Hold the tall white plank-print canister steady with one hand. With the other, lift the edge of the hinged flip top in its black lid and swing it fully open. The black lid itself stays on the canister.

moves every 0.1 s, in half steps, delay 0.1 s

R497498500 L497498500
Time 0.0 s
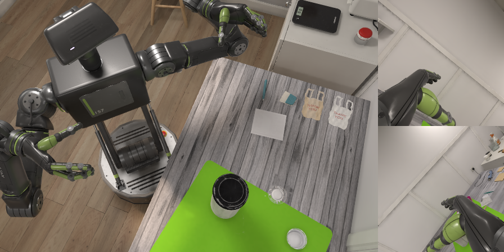C565 R432667314594508534534500406096t515488623i521606624m504606625r487607622l472604602e365734294 L533659394516506401405529486096t515512623i521394624m504394625r487393622l472396602e539729448

Rt500499499i500502499
Rt500492497i500509496m500505498r500503499
R497500497t498485492i500517490m500513493r500510495l499505497 L497498497
Rt499480487i500522484m500520486r500516490l499511492
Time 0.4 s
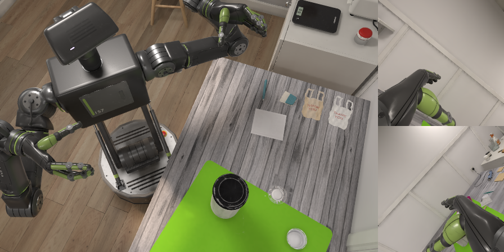C565 R432667314594508534534500406096t515484621i521609623m504609624r487608621l472604602e365733294 L533659394516506401405529486096t515512623i521394624m504394625r487393622l472396602e539729448

Rt500483486m500515488r500517488l498518484
Rt500491491i500510490m500510491r500511491l499513487
Rt501496495i500505495m500506495r500507493
Rr500505495l499504495
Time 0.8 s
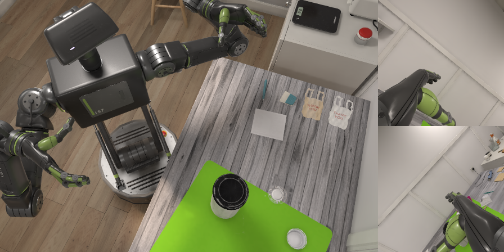C565 R432667314594508534534500406096t514465607i521629608m504627611r487626609l470621589e365734294 L532659393516506401405529486096t515512623i521394624m504394625r487393622l472396602e539729448

Rl499504496
R504506498 L501504496501504496500
R514516497l499503496 L507516490504508490500
R524528492499500501500 L512528484508514485500
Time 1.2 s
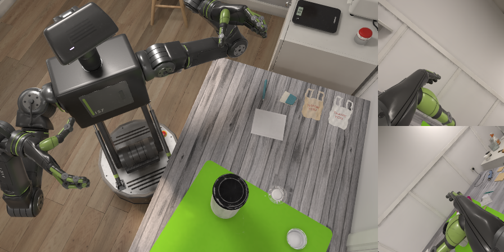C565 R433668314594508534534500406096t515464606i521630607m504630609r487630605l470624585e365734295 L533660393514506401406532489096t515512623i521394624m504394625r487393622l472396602e538730448

R534540490 L517538478509518481500
R539546487500500503500 L521544474509522478500
R542548487500502503500 L521546471510524477500
R542548487500502503500 L521548471512524475500
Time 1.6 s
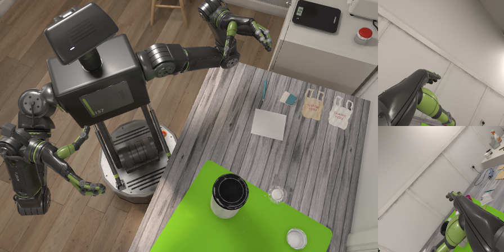C565 R441678311593510534534500406096t515464606i521630607m504630608r487630605l469625583e367742297 L537669388501512401411546505096t515512623i521394624m504394625r487393622l472396602e533747447

R542550487499500504500 L521548471512524475500
R543550485 L521548471512524475500
R543550485499502501500 L521548471512524475500
R542550487500502503500 L521546471512524475500
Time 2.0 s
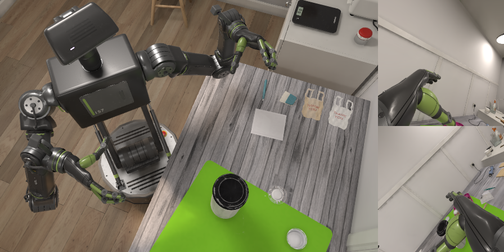C565 R451689309593512534534500406096t515464606i521630607m504630608r487630605l469625583e370752302 L542681381485522404424560525096t515512623i521394624m504394625r487393622l472396602e526760443

R542550490500500503500 L521546471512524475500
R542550490497500503500 L521548471513522474500
R542550487 L521548471513522474500
R542548487500502503500 L520548469512524475500
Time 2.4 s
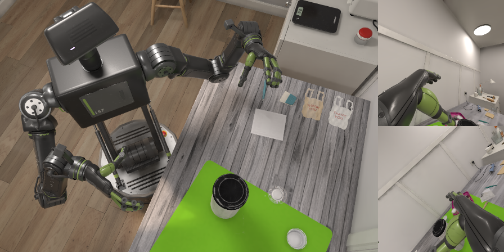C565 R461701306593514534534500406096t515464606i521630607m504630608r487630605l469625583e372760307 L546692375474535410443570544096t515512623i521394624m504394625r487393622l472396602e524764440

R542548487500502503500 L518546471512524475500
R543550488500500503500 L521546471513524474500
R542550487500500503500 L520546469513524474500
R542550487 L520548469512522475500
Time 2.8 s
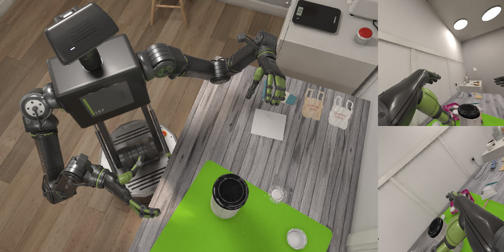C565 R471712304593517533534500406096t515464606i521630607m504630608r487630605l469625583e374767313 L551703368465548420467574559096t515512623i521394624m504394625r487393622l472396602e526763437

R541548488499502501500 L518546471512522475500
R542548490499502504500e506508508 L518546471512524475500
R542548490e497498497 L518546471513524474500
R542548487499500501500e501500501 L518546471513522474500
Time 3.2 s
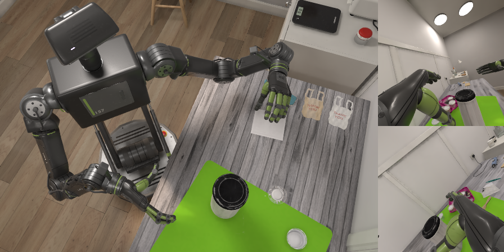C565 R481723301592519533533500406096t515464606i521630607m504630608r487630605l469625583e376770316 L556715362462562431493572569096t515512623i521394624m504394625r487393622l472396602e530759435

R542548487499500501500e504496498 L517546469512524475500
R542548490499502504500e507496495 L520548469512524475500
R541548488e513498498 L518546471512524475500
R541548488e513494495 L517546469512522475500
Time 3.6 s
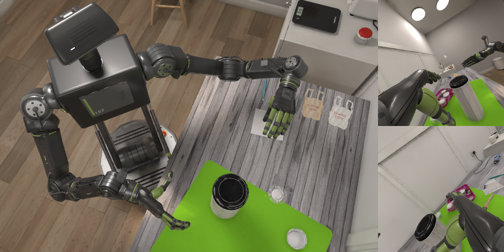C565 R491735298592521532533500406096t515464606i521630607m504630608r487630605l469625583e377769316 L561727355463575445519564574096t515512623i521394624m504394625r487393622l472396602e536752432

R542548490499500501500e515494498 L517546469510522474500
R536544490499500504500 L516542474510522477500
R532536491 L512536478509518478500
R524528495499502501500 L508526483506514484500
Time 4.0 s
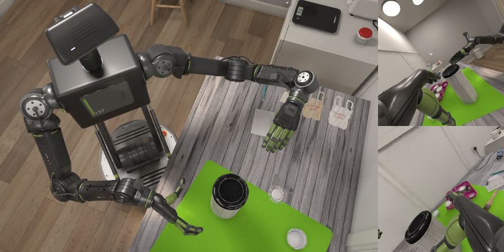C565 R500746296592524533533500406096t515464606i521630607m504630608r487630605l469625583e380769315 L565737349469585457543553573096t515512623i521394624m504394625r487393622l472396602e541744426

R515518498 L505516488505510488500
R507510498 L501508496
hold
L499498501501500499500
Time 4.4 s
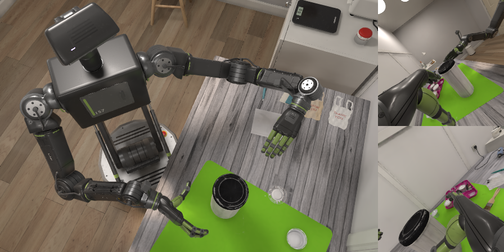C565 R504750295592524532533500406096t515464606i521630607m504630608r487630605l469625583e383769317 L566741347472588462551547572096t515512623i521394624m504394625r487393622l472396602e542742422

L497496500
hold
hold
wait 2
R496494502 L494496503
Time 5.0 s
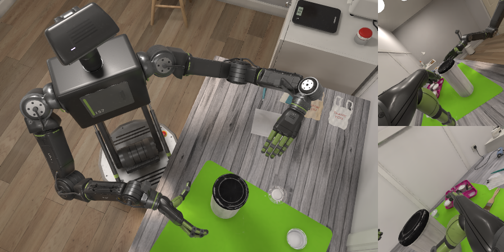C565 R504750295592524532533500405096t515464606i521630607m504630608r487630605l469625583e383770317 L566741347473589462551547572096t515512623i521394624m504394625r487393622l472396602e542741422

L493494502
hold
L497496500
hold
R500502503i500499501r500498502l501498503
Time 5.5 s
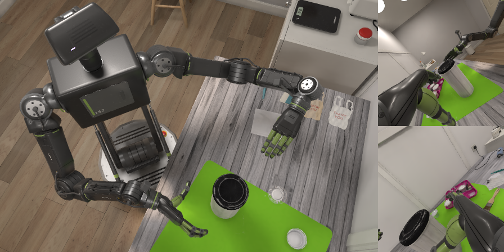C565 R504750295592524532533500405096t515464606i521630607m504630608r487630605l469625583e383769317 L566741347473589462551547572096t515512623i521394624m504394625r487393622l472396602e542742422

R510516509501500496500t500504503i500496502m500498501
R525532517504500490500t500502502i500499501m500499501r500498502
R536540522505500488500t500505504i500497502m500498501
R545540528505500486500t500510507i500494504m500496502
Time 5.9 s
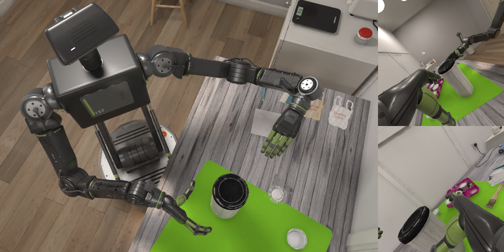C565 R508754297593519532533500406096t515466608i521628608m504629609r487628607l470623586e385772321 L566741347473589462551547572096t515512623i521394624m504394625r487393622l472396602e542742422

R551536530505500486500t500499499i500499500m501500500e544516543
R552530529505500486500t500502501i500498501m500498501e545506533
R551522525505502486500t500495497i500503499m500501501e545500530
R545514522505502488500m500500501e544498529
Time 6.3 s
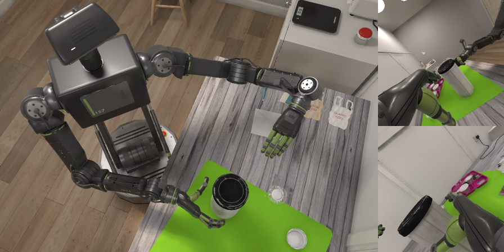C565 R520762304594508533533500406096t515470611i521625610m504627610r487628607l470623586e394776329 L566741347473589462551547572096t515512623i521394624m504394625r487393622l472396602e542742422

R536506520502500491500e538496524
R528502514501500493500t500502502i500493505m500493505r500493506l502494507e532496518
R516500509503500494500t500509507i500487509m500488509r500488509l502489511e522496512
R507498504t500512508i500487509m500488509r500488509l502489510e513496506
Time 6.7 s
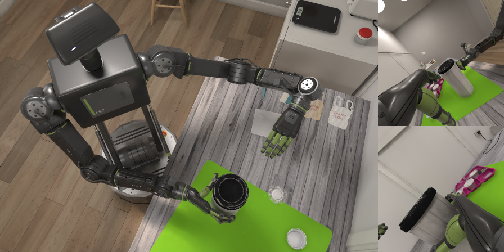C565 R528763307594501533533500406096t515468611i521623613m504624614r487625610l471620589e402775334 L566741347473588462551547572096t515512623i521394624m504394625r487393622l472396602e542742422

R501498501i500489508m500488508r500488508l501489509e507496504
Rt500504503i500491506m500488506r500488507l500489508e506498503
Rt500493496i500502498m500488504r500488504l500490507
Rt500491493i500503497m500488502r500488502l500503498
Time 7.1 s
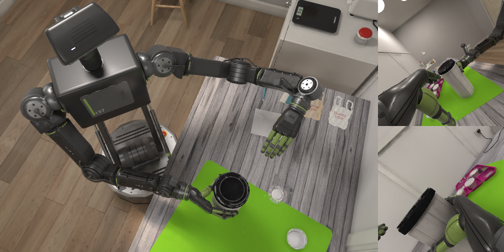C565 R529764307594500533533500406096t515477617i521612621m504608624r487609621l472606601e403774335 L566741347473589462551547572096t515512623i521394624m504394625r487393622l472396602e542741422

Rt500497498i500498501m500502500r500496500l500501500
Rt500514506i500487506m500503499 Lt501500500i500499500
Rt500526512i500481508m500502500r500502500 Lt520488503i501493497m500496500r500499500
Rt500522508i499482505m500494501r500498501 Lt550458495i502483492m500486497r499491497l499498499
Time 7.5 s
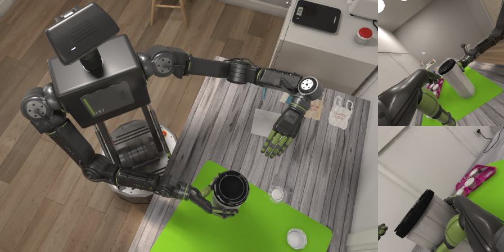C565 R529764308594500533533500406096t516477617i521607624m504607624r487604621l472605602e403774335 L566741347473588462551547572096t516512623i521394624m504394625r487393622l472396602e542742422

Rr500494501 Lt559429477i504468479m500466488r498484494l495492495
Rt500518504i499481504m500491501r500492502 Lt534412458i505470478m500466485r496471483l491486489
Rt499517503 Lt494422456m500472482l490485486
Rt497516503 Lt479451471r498485489l493490490
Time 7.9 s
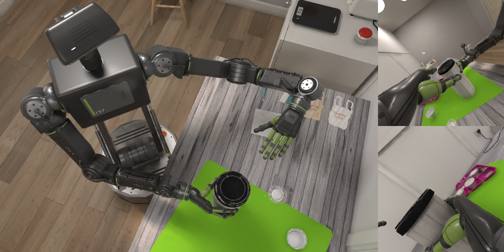C565 R529764307594500533533500406096t518483620i521605624m504605625r487604621l472605602e403774335 L566741347473588462551547572055t579431595i525364606m504358613r485370611l465386595e542742422

Lt483478486m501492493l496494493
Lt493496500i501501501m500508507r500501501l499498498
Lt495508511i502512510m500554523r501533517l501511509
Lt488516517i502522516m501600500r505583507l508551518
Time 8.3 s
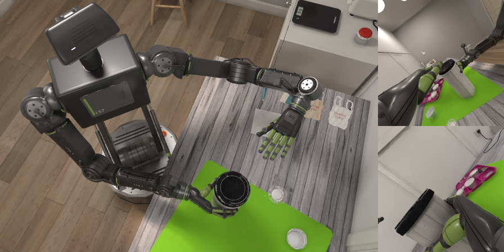C565 R529764307594500533533500406096t517483620i521605624m504604625r487603622l472605602e403775335 L566741347473588462551547572025t559399577i527362603m504355610r484363605l461379588e542742422

Rt496516503i500482504r501493501 Lt479520515i502520513m501596452r506596465l515580492
Lt479515508i501516508m500556442r505565439l515568458
Li500506502r502520449l513532451
Rt495515503m500492501 Lt495502499i500505501
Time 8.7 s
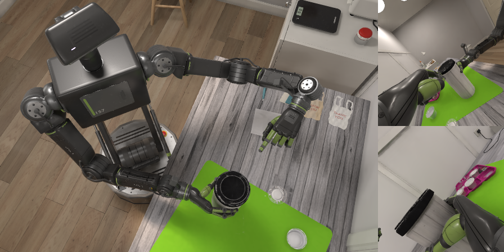C565 R529764307594500533533500406096t517482620i521605624m504604625r488603621l472605602e403775335 L566741347473588462551547572000t535418594i529391623m505461573r490464570l477463571e542742422

Lt499501499i500498498m500499494r500498496l501500494
L494500500497500500500i501497498r500500498l500500498
L480508495496498502500t500501500i501495497
L465516487494496503500t500502500i501496497
